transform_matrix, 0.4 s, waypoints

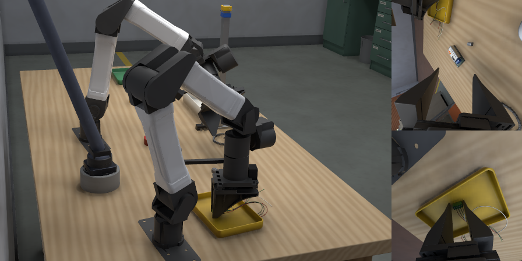R 198 -254 869, 1 -2 -100, 37 93 -2, 27. L 347 18 959, 13 -72 -68, -5 68 -73, 75. Camera -363 -1240 1528, 42 83 -38, 90 -44 4
right matrix: -0.929 0.371 0.007 0.198 0.371 0.928 -0.021 -0.254 -0.014 -0.017 -1.000 0.869; gripper: 0.027
left matrix: -0.990 -0.051 0.134 0.347 -0.132 0.683 -0.718 0.018 -0.055 -0.728 -0.683 0.959; gripper: 0.075

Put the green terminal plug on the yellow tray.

right matrix: -0.928 0.371 0.024 0.204 0.371 0.929 -0.017 -0.253 -0.029 -0.007 -1.000 0.923; gripper: 0.073
left matrix: -0.990 -0.051 0.135 0.347 -0.133 0.683 -0.718 0.018 -0.056 -0.728 -0.683 0.959
